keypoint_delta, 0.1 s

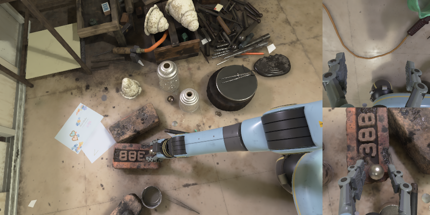R -130 840 106, -56 83 3, 6 0 100, 47. L 79 587 -473, 3 100 0, -18 0 98, 104. Camera 931, -10 94 34, 99 11 0

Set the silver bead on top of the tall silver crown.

R498497501512507499512507499 L500500500
